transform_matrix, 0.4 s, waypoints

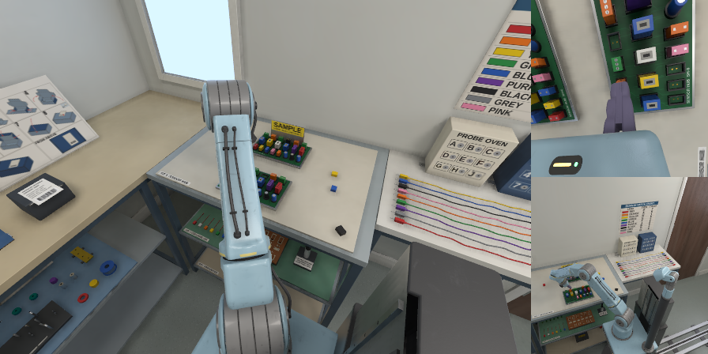R 347 -463 76, -49 -1 -87, -2 100 0, 0. Base. Head -63 43. Camera -22 111 626, 33 -65 -68, -89 -45 0
matrix: -0.872 -0.021 -0.489 0.347 -0.018 1.000 -0.011 -0.463 0.489 -0.001 -0.872 0.076; gripper: 0.000
base: 0.000 0.000 0.000
head: -1.099 0.751

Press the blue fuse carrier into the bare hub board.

matrix: -0.897 -0.021 -0.441 0.332 -0.017 1.000 -0.012 -0.466 0.441 -0.003 -0.897 0.080
